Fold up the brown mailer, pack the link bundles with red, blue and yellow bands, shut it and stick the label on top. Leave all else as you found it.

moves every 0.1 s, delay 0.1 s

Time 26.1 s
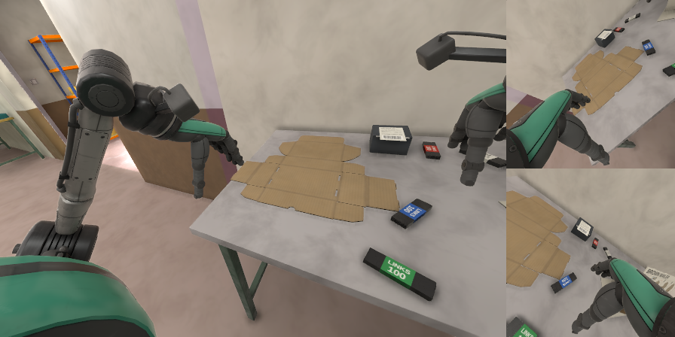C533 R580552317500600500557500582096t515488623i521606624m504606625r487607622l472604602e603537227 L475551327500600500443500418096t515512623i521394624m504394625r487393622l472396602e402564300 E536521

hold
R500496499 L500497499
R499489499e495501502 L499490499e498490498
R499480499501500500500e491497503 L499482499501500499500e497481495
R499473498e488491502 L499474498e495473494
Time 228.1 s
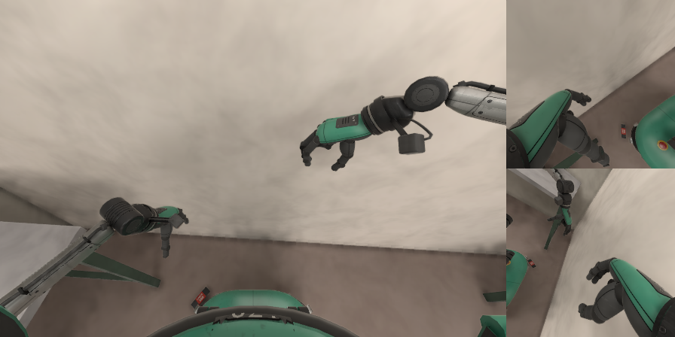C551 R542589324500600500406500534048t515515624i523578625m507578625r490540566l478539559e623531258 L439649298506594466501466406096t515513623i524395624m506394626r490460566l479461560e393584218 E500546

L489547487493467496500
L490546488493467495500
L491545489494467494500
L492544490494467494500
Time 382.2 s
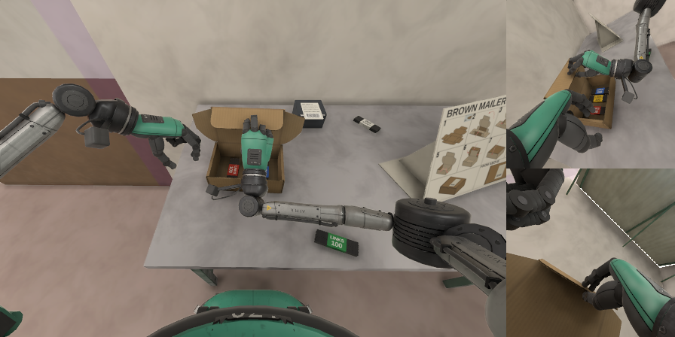C551 R500585352504517598503402517007t516538625i527559628m507560626r490543556l478542551e578582278 L454588330519598493420511441039t515480625i524427625m506427625r490459566l478460559e383564251 E500546

R534500478483495514500t500497500i499500499m500501499e543492481 L484499523492475484500t501486497i499507499m500507498r500500498l501500498
R545502485478493519500t500494500i499505499m500505499r500499502l500499501e553483478 L484499522492475484500t500498500i500501500m500502500r500501500l501500500
R550504491476492522500t500490500i500512499m499510499l500500503e558475473 L484500522492475484500t500493499i500504500m500504499r500500498l501500499
R551505496475491523500t500488500i499513499m499514499r500498506l500499504e558468469 L484501522491474484500t499506502i501497501m500497501r500500501l500500501
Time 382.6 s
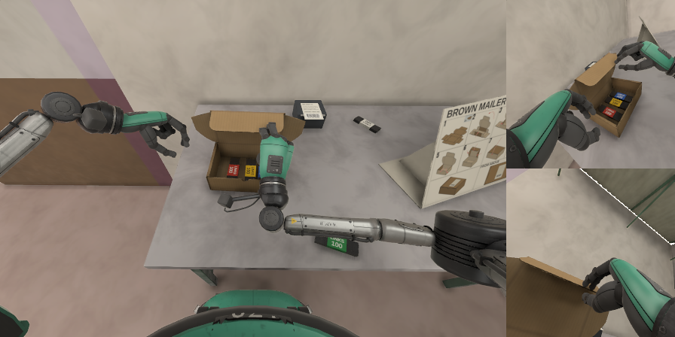C551 R513587343490541591520412542016t515533625i525562626m508566625r490542557l478541552e598576269 L448587340543590493449518416026t516472623i523431625m506431625r490460565l479461559e382565247 E500546

R549504500475491523500i498508499m498511499r500499504l501497504e554460467 L484500522491474484500t499506501
R545502506474491522500i498502500m499503501l501498504 L484500522492474484500
R543500513474492522500m500496501r500500502l501499504 L485500522492475485500
R541499519474492522500i500499500m500494501r500500502l500500502 L486501522492476485500
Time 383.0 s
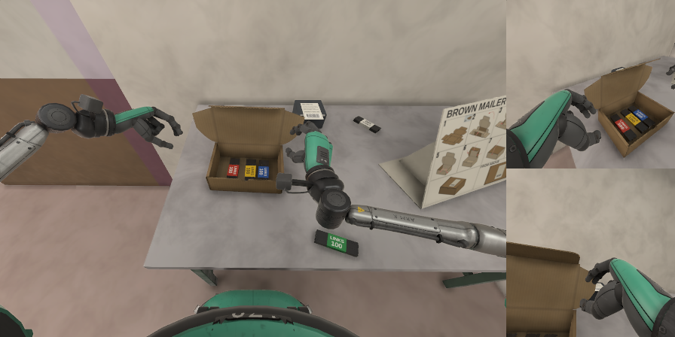C551 R531589344463563569537442573036t515523625i524572626m506576625r490541562l479539557e618559256 L442587349564577502487514402034t514477625i524429626m506429625r490460566l479460559e381566245 E500546

R538500523475492522500r500500502l500500502 L488501523492476485500
R534500527477492521500r500500502 L495501527494480487500
R529500529479492519500r500500502 L502502531495485491500
R519500534484494515500r500500502e498486514 L511502533497490494500
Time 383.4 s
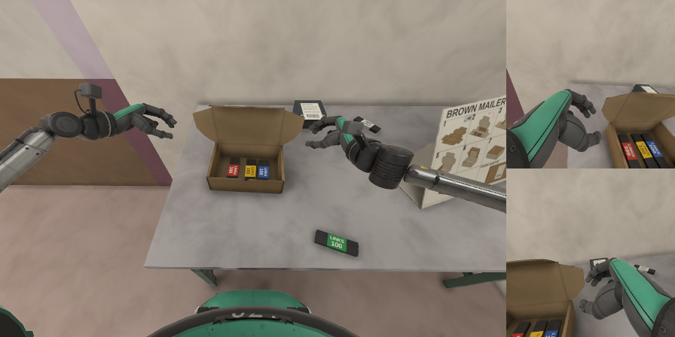C551 R545590352437566541539482590034t515523625i524571626m506571626r490540564l478539559e624547251 L439587360575564516518504402034t514478625i524429626m506429625r490460566l479460559e385570248 E500546

R507501538489496511500 L518503533498494497500
R491501533493498506500 L524503525
R480502523 L526501515500499500500
R473501512 L526500505
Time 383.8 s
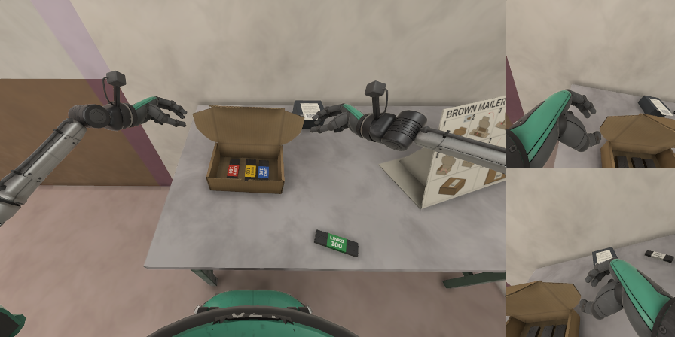C551 R547590364427561529536499593034t515523625i524571626m506571626r490540566l478539560e621545259 L445588371576561520525500403034t514478625i524429626m506429625r490460566l479460559e391574257 E500546

R472500504 L525499500
R480499500 L518499498
hold
hold
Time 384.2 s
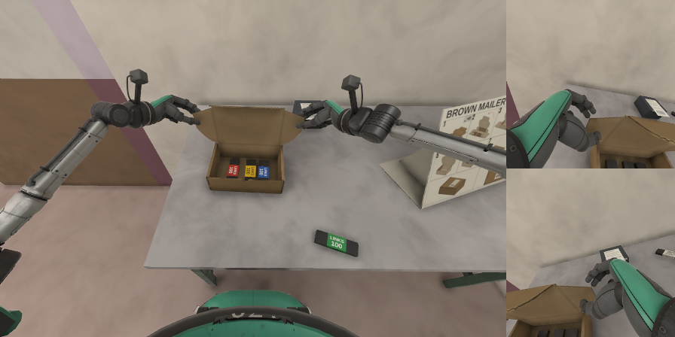C551 R537590368427562528536500593034t515523625i524571626m506571626r490540566l478539560e616549266 L454588372576562520526500403034t514478625i524429626m506429625r490460566l479460559e395576260 E500546

R500500500
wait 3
R499501500
L500500500
hold
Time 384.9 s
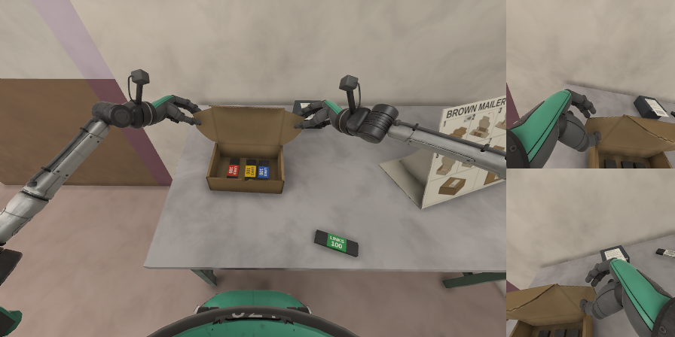C551 R536590368427562528536500593034t515523625i524571626m506571626r490540566l478539560e616550266 L455588372576562520526500403034t514478625i524429626m506429625r490460566l479460559e395576260 E500546

L500500500
hold
Rt500506500i500495500m500495500 Lt501494500i500506500m500504500
Rm500494500 Lt501493500m500505500
Rt500506500i500494500m500494500 Li500507500m500505500
Rt500506500i500494500m500494500 Lt500495500i500507500m500505500
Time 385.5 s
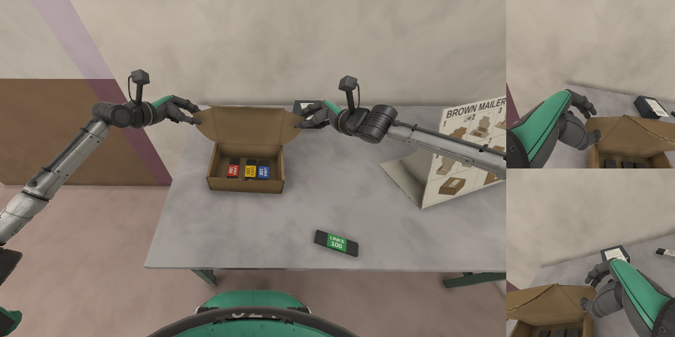C551 R536590368427562528536500593026t515527625i524567626m506567626r490540566l478539560e616550266 L455588372576562520526500403026t515474625i524433626m506432625r490460566l479460559e395576260 E500546

Ri500494500m500494500 Lt500496500i500507500m500505500
Rt499505500i500494500m500494500 Lt500496500i500507500m500505500
Rt499506500i500494500m500494500 Lt500495500i500507500m500505500
Rt500506500i500494500m500494500 Lt500495500i500507499m500505500
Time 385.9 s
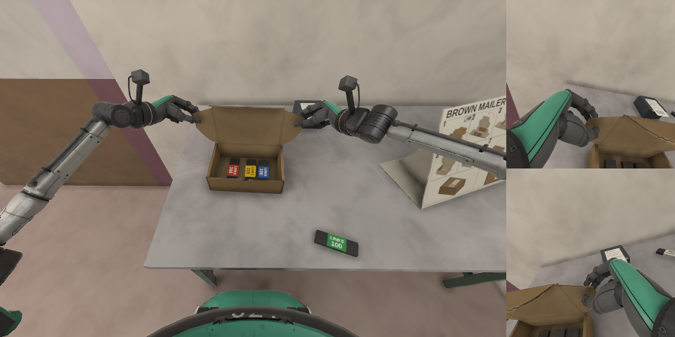C551 R536590368427562528536500593011t515534625i524559626m506559626r490540566l478539560e616550266 L455588372576562520526500403012t515468625i524443626m506439625r490460566l479460559e395576260 E500546

Rt500506499i500494499m500494499 Lt500495500i499506499m500505500
Rt500506499i500494499m500494499 Lt500495500m500505500
Rt501507498i499498499m500497498 Lt500495500i500501500m500505500
Rt502513495i499497498m500494496r500500497l501500497 Lt500498499i500501499m500501499
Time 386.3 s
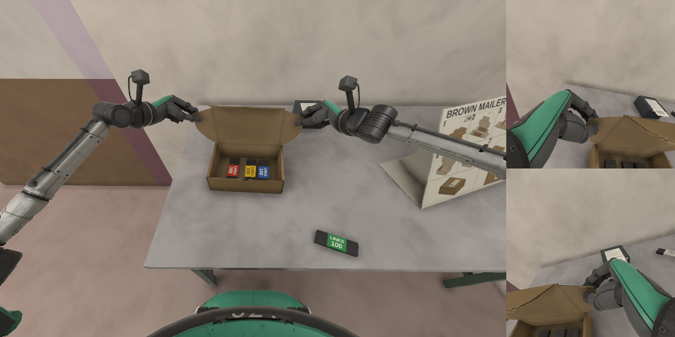C551 R536590368427562528536500593001t515538625i524553625m506555626r490540566l478539560e616550266 L455588372576562520526500403002t515463625i524448626m506444626r490460566l479460559e395576260 E500546

Rt502518493i498494497m500492495 Lt500492497i499505499m500504498r500500499l500500499
Rm499491495r500500497 Lt501486494i498508497m499507496r500500497l500500497
R500499496500504500500r500500497l501500497 L500500496500497500500t502483493i497510496m499508496e496499496
R498500489500512500500 L501500489500488500500r500500497l501499498
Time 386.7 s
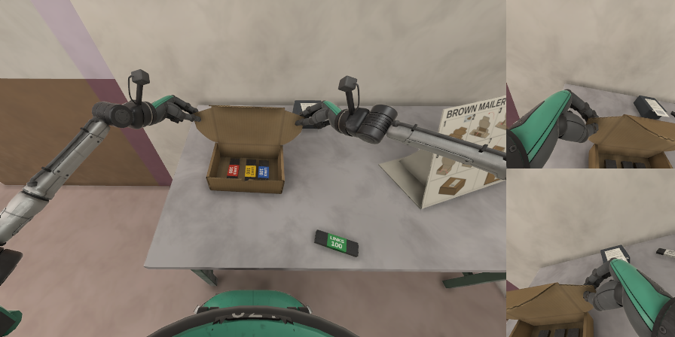C551 R536590368427562528536500593000t515540624i523552624m507555625r490540563l479539557e616550266 L455588372576562520526500403000t515461624i524449626m506445625r490460565l479460558e395576260 E500546

R496500482500520500500r500500497l500500498e499513496 L503499482500480500500t502483494m500508496r500500497l501499498
R493500481500524500500r500500497l500500498e494514502 L506499479500477500500r500500497l501499498
R490499483500525500500 L509498481500476500500r500500497l500500498
R487499485500524501500m500489495r500501498l500501498 L512497484500476500500
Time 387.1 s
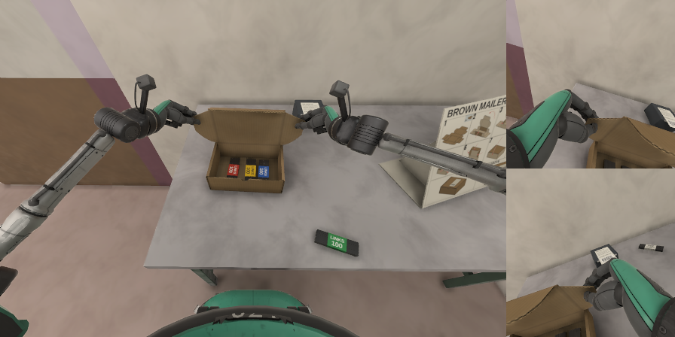C551 R535590363435562544557500582000t514540624i523551624m506556626r490540559l479539554e615554265 L455588367569562537547500412000t514460624i523449625m507445626r490460561l479459555e395580254 E500546

R484499485500524501500 L515497485501476499500t504485494m499510495r500499497l500500498
R480499486500524500500 L518497485501476499500e536525502
R481498488500521500500t503514495i498493497r499501499l500501499 L518496487501479499500i497511496l500499498e533519506
R487499493 L512496493500488500500i497512495m499507496r499499498
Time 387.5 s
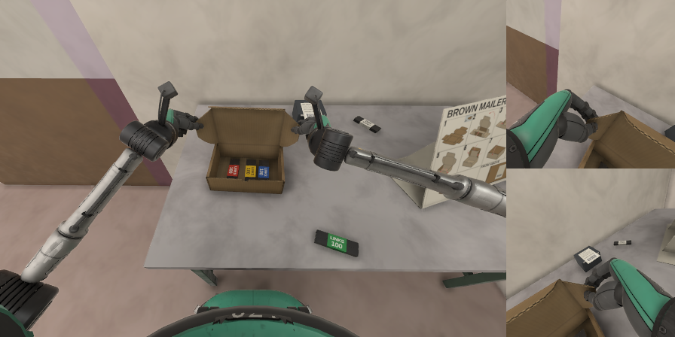C551 R530590357457562565583500555000t515541624i523554625m507554625r490541557l479540552e603564274 L460588361551562560577500436000t515460624i524447626m507447625r490459557l479459552e410593252 E500546

R494499497500504500500 L505497498500496500500
Rt502515494i499491496m499493496r500501499l500501499
Lm500505498r500499499
hold
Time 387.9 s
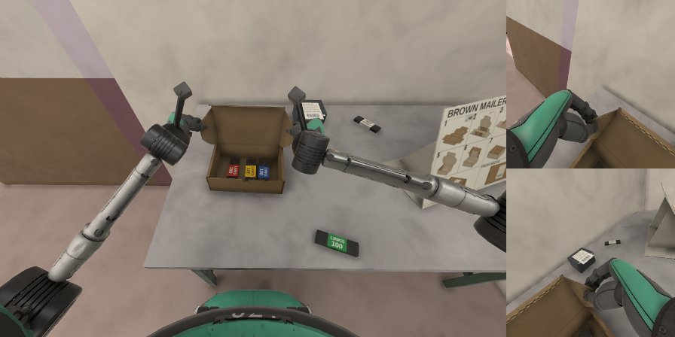C551 R529590356462562569587500549000t515540624i524553625m506553625r490542556l478542551e601565275 L461588360546562564581500442000t515460624i524447626m506447624r490458556l478458551e412593252 E500546

R497499499t501509497i499495498m500496498 L504497498t501490497i498508497m500503499r500499500
R493499497t500502500i499499500m500499500 L507497496t500498500i500501500m499501500r500501500
R489499495t500499500i499501500m500501500 L511497494t500501500i500499500m499499500
R487499493t500499500i499501500m500501500 L513497492t500501499i500499499m500498499
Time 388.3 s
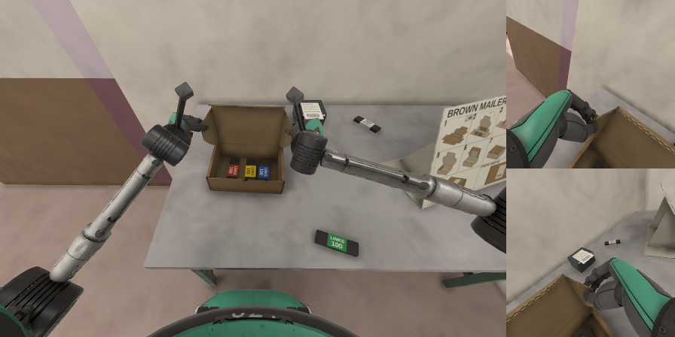C551 R528590356462562569587500549000t515539625i524555625m506554625r490542556l478542551e600566275 L462588360546562564581500442000t515462625i524445627m506447625r490458556l478458551e412594252 E500546

R486500493t500498499i500501499m500502499e492501506 L514498493t500502499i500499499m500498499
R484500495500499500500t500497500i500500499m500502500 L515498494t500503500i499500499m500497500
R482500497t500493500i500505499m500508500r500498502l500499501 L517498495t500508501i499494499m500493501r500501502l500501501
R481500498t500488500i500511499m500513500r500499504l501498505 L519498497t500514500i499489498m500487501r500501506l501503503
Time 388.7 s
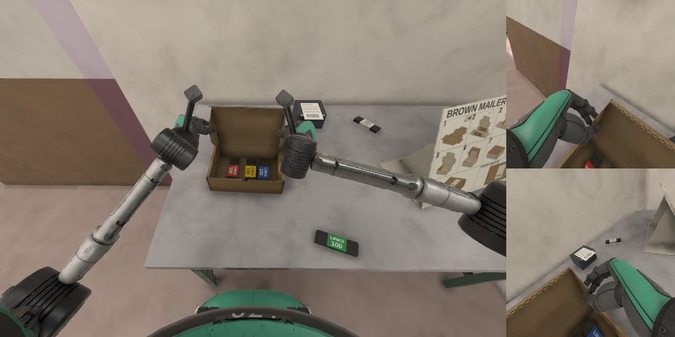C551 R521590354461562569587500549010t516535624i524562626m506558625r490542556l478542551e596567278 L468588357546562564581500441011t515466624i524438627m506442625r490459556l478459552e416595253 E500546

R481499500t500483500i500516499m500516501r500499504l500499504 L519499498t500517500i500482498m500483501r500501505l500502505
R481499502i499515498m500512500r500499506l501498504 L519499500t500511500i499486497
R488500501i499509498m500507500l501499504 L512500499i499492497m500493500r500500502l500500502
R504501496i499503499r500500504l501499504 L495500497i500499498r500500502l501500502
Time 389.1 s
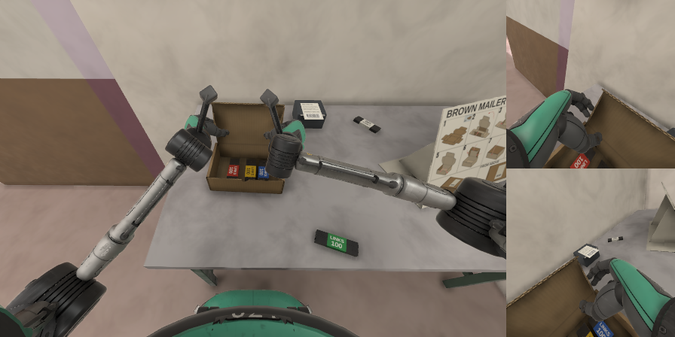C551 R515590355461562569587500549043t515520624i523582624m506574625r490540562l478539556e591569281 L474588357546562564581500441044t515481624i523418624m506426626r490460562l478461556e420596254 E500546

R521500489i500499500r500500502l500500502e522494488 L477499492i500502500m500499500r500500502e479496488
R533498483i500497501r500500502l500500501e534489480 L464498487i501504502r500500502l501500502e468493480
R538495480500498499500i501494502l500500501e539485475 L460496485500502501500i501505502r500500502l500500502e462489476
R537492483500493496500i501494501e541480471 L461493487500507504500i501505502r500500502
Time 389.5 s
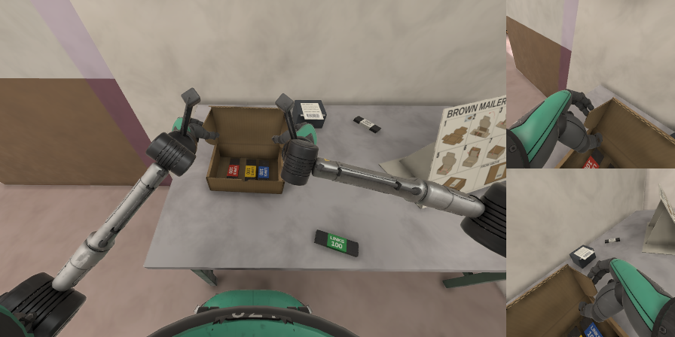C551 R524590349461562568587500550046t515518624i523581624m506576625r490540566l479539559e598567277 L464587353547562563581500441045t515482625i523420624m506424626r490460564l479461558e413595250 E500546

R531489490500486492500 L468489493501514509500
R520487501499479487500i500498500 L479487503501521513500m500501500
R512486508499474484500 L489486510501526516500
R508485512499472482500 L493485514501528517500
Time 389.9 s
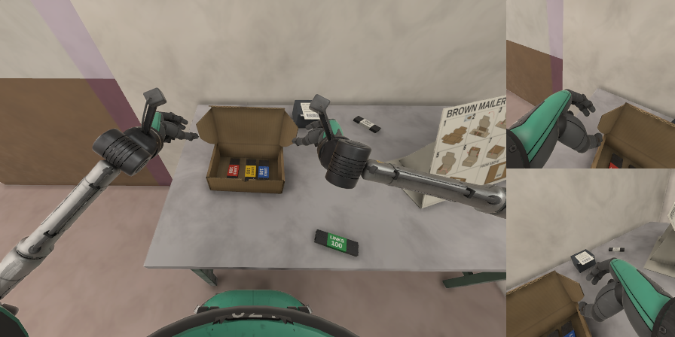C551 R535585347455568559573489568043t515518624i524576625m506576625r490540566l478539560e613557266 L454583351551568553565511425042t515482625i524424626m506424626r490460566l478461559e397586244 E500546

R508485512499472482500 L494485513501528517500
R507484512499472483500 L494485512501528517500
R506485512499472483500 L494486513501528517500
R505486513499472483500 L495487514501528517500
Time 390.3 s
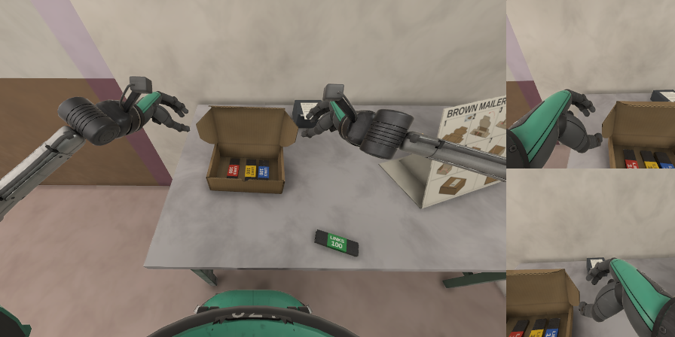C551 R538580351454580539537477590043t515518624i524575625m506576625r490540566l478539560e620547260 L451577355550580534527523406042t515482625i524425626m506425626r490460566l478461559e386571249 E500546

R503489514499471483500e500483505 L499489516501528517500
R499493517499471483500e496485513 L504494518501528517500
R495496518499472483500 L508498518501529517500
R493499519499472483500 L509500518501529518500
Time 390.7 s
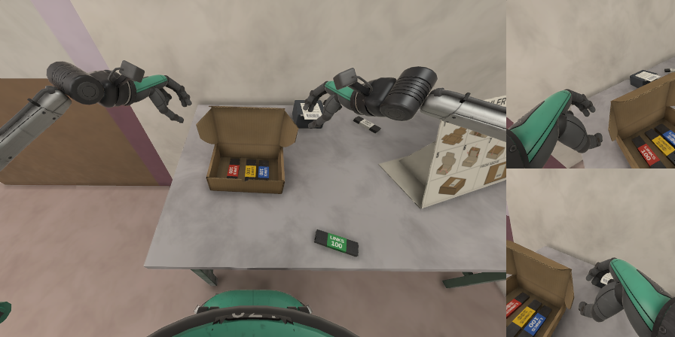C551 R539576356463590521493475597043t515518624i524575625m506576625r490540566l478539560e620541262 L451574361539590517483525405042t515482625i524425626m506425626r490460566l478461559e385562259 E500546

R493499519500471483500 L509499519502528518500
R492500518500471482500 L510500518502528517500
R492501517499472482500 L511501517501528517500
R491501517499473483500 L511501516501527517500
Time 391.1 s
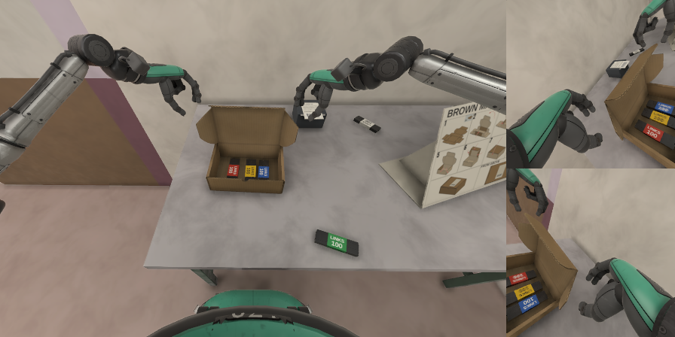C551 R536577364483598507447485583043t515518624i524575625m506576625r490540566l478539560e611538276 L454574369518598505438515423042t515482625i524425626m506425626r490460566l478461559e397559277 E500546

R489506515500477486500 L513505514501523515500
R484514510500484491500 L517514508501515510500
R480522504500492495500 L520522502501508505500
R480524500 L519524498
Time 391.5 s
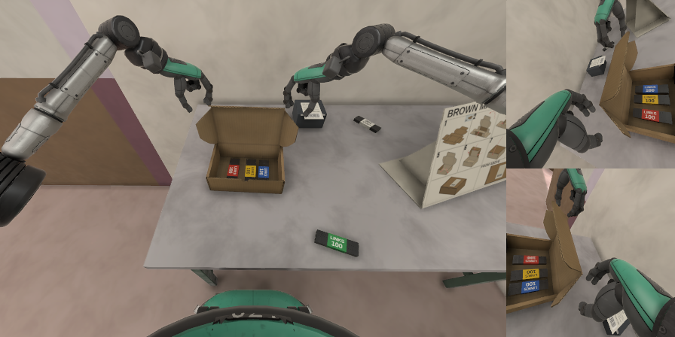C551 R531582368496600503427495568043t515518624i524575625m506576625r490540566l478539560e601539285 L460580372504600503420505440042t515482625i524425626m506425626r490460566l478461559e406557285 E500546

R484519499501499500500 L516519497501501500500
R492511499 L509510498
R497503500
hold
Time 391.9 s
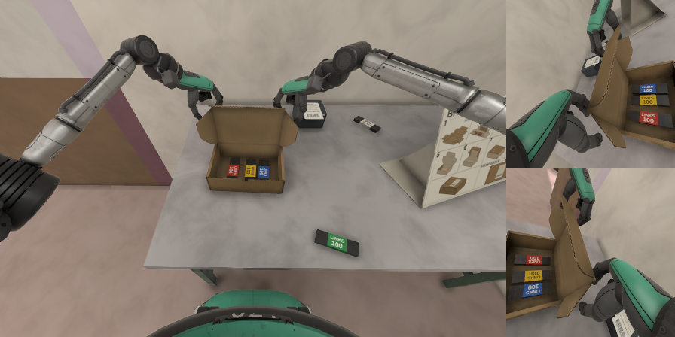C551 R526587369496600504426495567043t515518624i524575625m506576625r490540566l478539560e599541286 L465585372504600503419505441042t515482625i524425626m506425626r490460566l478461559e408560285 E500546

hold
hold
L500500500
hold
R501499500
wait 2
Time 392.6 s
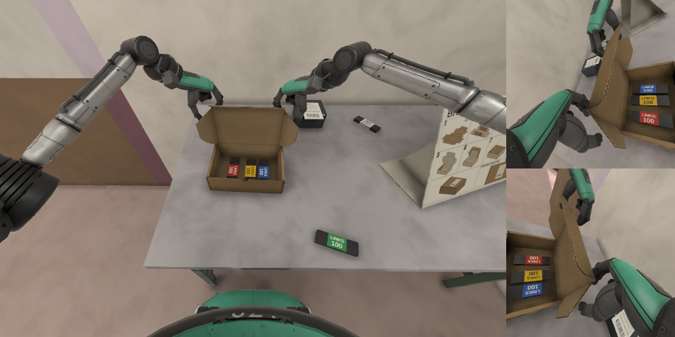C551 R527587369496600504426495567043t515518624i524575625m506576625r490540566l478539560e599541286 L465585372504600503419505441042t515482625i524425626m506425626r490460566l478461559e408560285 E500546

hold
R494500494500501500500 L505500494
R489500489500503500500 L510500488500498499500
R488501486502508501500e506495496 L511500485501492498500
R490501485503512503500 L508500485503487497500
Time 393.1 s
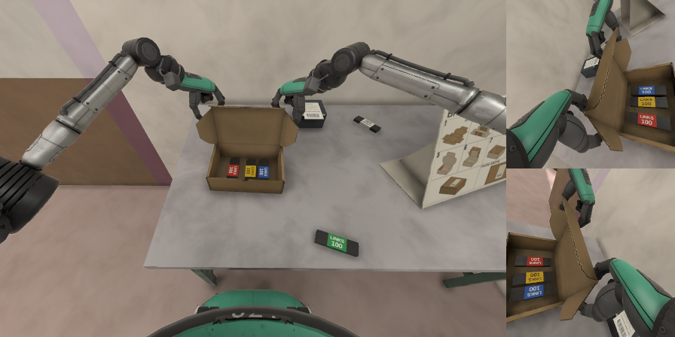C551 R525587367496600504427495569043t515518624i524575625m506576625r490540566l478539560e600541286 L467585370505600503420506441042t515482625i524425626m506425626r490460566l478461559e407561284 E500546

R490503483505512504500t500501500 L508503481504488495500
R489506480506508505500 L508505478505491494500
R491510476508503507500t501502500 L506508475507496492500
R494513474509499508500t502503500 L503512474508500491500
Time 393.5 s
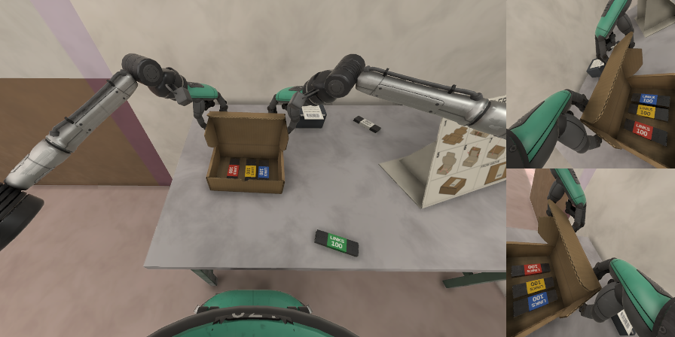C551 R520589359491599512439485578044t513516624i524576625m506576625r490540566l478539560e606542280 L470587362510599511432515429043t513483625i524424626m506425626r490460566l478461559e399566274 E500546

R497516474509498508500t503503500 L500515473509503491500t503498500
R499517476509497508500i500499501 L498517475509503491500
R500519478509497508500t504504500 L498519478508503491500
R501520481509496508500 L498520481507504491500t504497499i500501499
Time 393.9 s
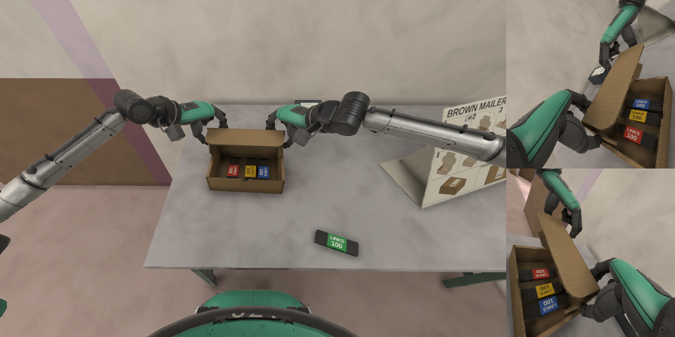C551 R519595350480595525440468573044t513517624i524576626m506576625r490540566l478539560e613548271 L471593353523595523432533434044t513483625i524424626m506425626r490460566l478461559e390570260 E500546

R501521483509496508500 L497521483507504491500
R502521486508496508500 L496521486507504492500t505496500
R501515491t504503500i500498499 L497514491505502495500
R501507496502499502500 L499506497
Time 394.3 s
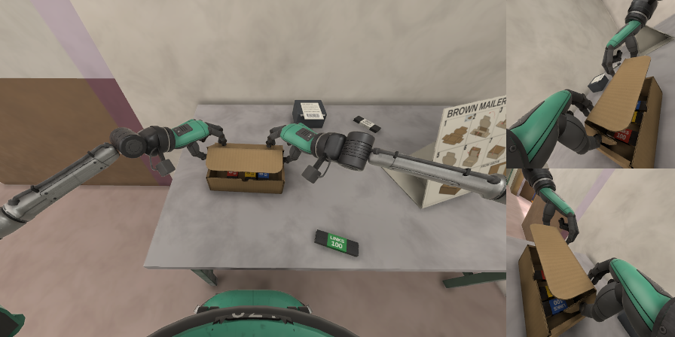C551 R519602345469589534440454566043t514518624i524576626m506576625r490540566l478539560e615554264 L470600347534589530433545441043t514482624i524424625m506425626r490460566l478461559e387571252 E500546

Rt504503500i500497499 Li500502500
R500501500 Li499503500
Ri500496499
hold
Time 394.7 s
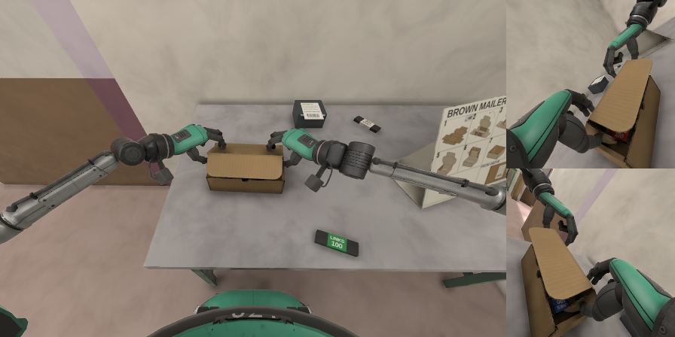C551 R519603344467588535440452564043t515519625i524577625m506576625r490540566l478539560e616555263 L470602347536588532434548442043t515482625i524424625m506425626r490460566l478461559e387571251 E500546

R500498500t503499500i500499500m500503500 Lt503497499i500502500
R503488502498502499500t503494499i500504500m500507500
R505476504496505499500t503493499i500505500m500506500
R498465502492512497500t502495499i500505500e498485511 L500500499
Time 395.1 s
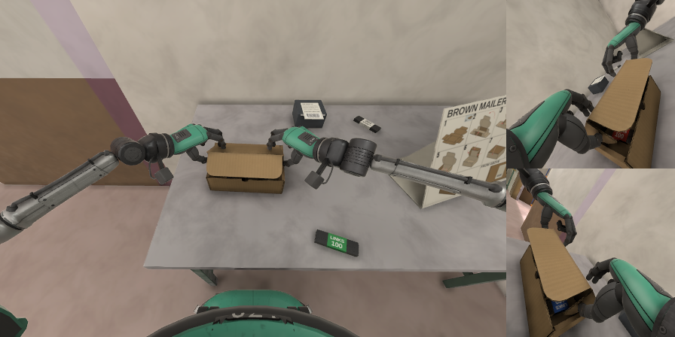C551 R520599345469589534442454567053t517513624i524579625m506581625r490540566l478539560e616553263 L470601347536588532434548442042t516482624i523424625m506425626r490460566l478461559e387571251 E500546

R488464497487520495500e489491522
R478468494484525494500t498499500e476497535
R472476492483527494500t499503501e463501545 Lt502498500i501503500
R467486492482527493500
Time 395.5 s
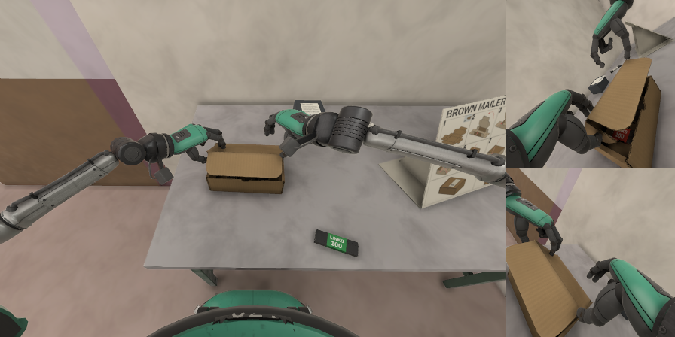C551 R513588343484596522464474590057t516510624i524582625m506582625r490540566l478539560e608551276 L470601347536588532434548442042t516481624i523424625m506425626r490460566l478461559e386571251 E500546

R466496492482527493500 Lt502498501
R466502492483526493500 Li500504500
R469506492485524493500
R479511493491517495500
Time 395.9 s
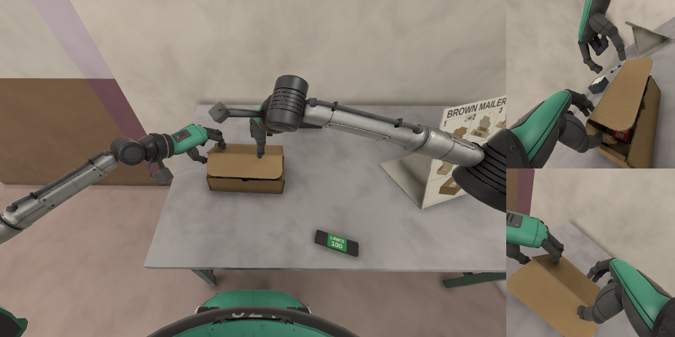C551 R501588339498600502498498600056t515511625i524582625m506582625r490540566l478539560e585552292 L470601347536588532434548442042t516482625i524424626m506425626r490460566l478461559e387571251 E500546

R489516494498509498500 Lt501498500
R497521495503503499500
R500521495504500500500e502507497
R500514497503500500500
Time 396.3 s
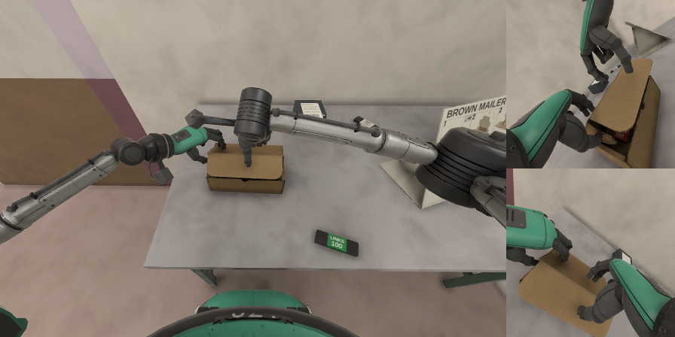C551 R498595336500600502505498600056t515511625i524582625m506582625r490540566l478539560e580556293 L470601347536588532434548442043t515482625i524425626m506425626r490460566l478461559e386571251 E500546

Lt501497499i499504499
hold
hold
R501502499508500499500t500502500i500497500m500497500 L494492502t501498500i500502500m500503500
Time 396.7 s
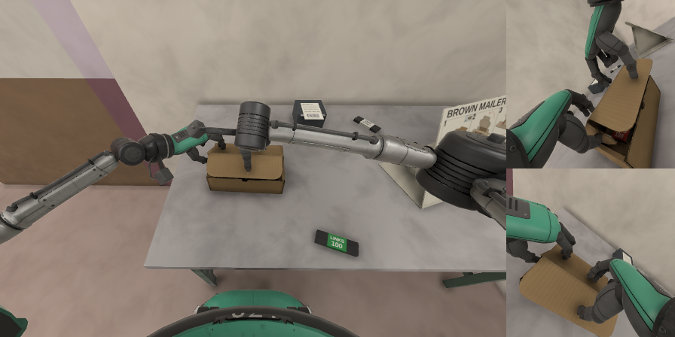C551 R498597336500600503506497600056t515511625i524582625m506582625r490540566l478539560e580556293 L470602347536588532434548442042t515482624i523425625m506425626r490460566l478461559e387571251 E500546

R500505499515500499500t500505500i500495500m500495500 L487485502500501500500t500499500i500501500m500505500
R500507497519500499500i500495500m500495500 L485482497498503503500i500499500m500505500
R500508498520500499500t500504500i500495500m500495500 L488485489496506507500t500501500m500505500
R500508498520500499500t500504500i500496500m500499500 L490487483494508511500t500493499i500504500m500503499
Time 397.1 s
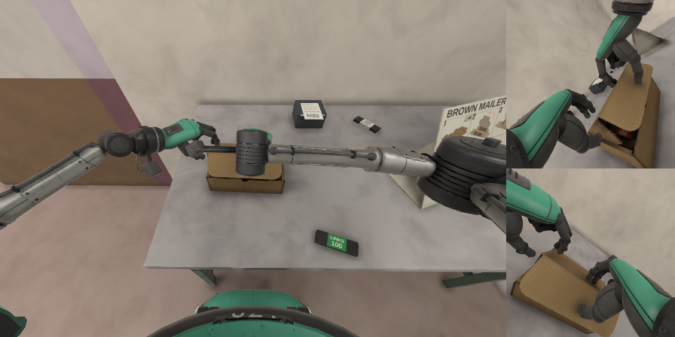C551 R498599337502596527506473596047t515515625i524577625m506577625r490540566l478539560e581558292 L465596345533590528430543444039t515481624i523425625m506431626r490460566l478461559e383566251 E500546

R500509499519500499500t500504500i500501500m500501500e498506498 L492490479493510512500t501480496i499511498m500507497r500499498l501500498
R500509499519500499500t500505500e497505499 L493491477492511513500t500496500i500504500m500502500r500500501l501500500
R500509499520500499500t500501500i499500500m500499500 L492492476492511513500t500500501i501503500r500500501l500500501
R500510500520500499500t500506499i499495500m500495499r500500499l500500499 L492492476492511513500t500498500i500501500m500501500r500500501l500500501
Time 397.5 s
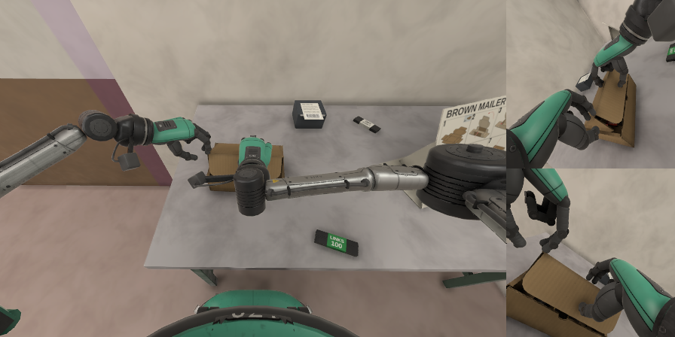C551 R498601337503586552505448586044t515518624i524577625m506577625r490540566l478539560e580561291 L461592335519597515416524451025t515472624i524432625m506434625r490460566l479461559e381560252 E500546

R500511500519500499500r500501498l501501498 L492492476492511513500t502482495i499509498m500509497r500500497l500500498
R500512498516500499500t501506499i500496499 L494491476492511513500t500501500i500499500m501500500r499500500l501500500
R500515496514500499500i500497500m500497500r500500498 L494492478492510512500t500495499i500503500m500502500r500500499l500500499
R500516496512500499500i500497500l500500499e490510499 L496495486494506508500t499510503i501497502m500494502r500500502l500500501
